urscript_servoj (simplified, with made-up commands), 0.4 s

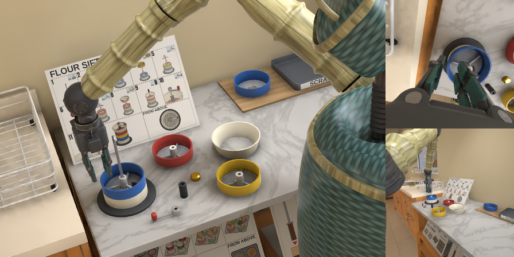R joints 127 1 29 86 -32 -50 74, 813 20 125, 0 0 -100, -55 -83 0, 30. Torso joints 628. Camera -258 927 1208, 51 -63 -58, -82 -56 -11
servoj([2.2194, 0.0158, 0.5128, 1.5043, -0.5577, -0.8682, 1.2843])
rq_move(186)
set_torso([0.628])

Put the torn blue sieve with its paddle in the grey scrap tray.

servoj([2.2114, 0.0145, 0.5092, 1.5081, -0.5646, -0.8531, 1.2893])
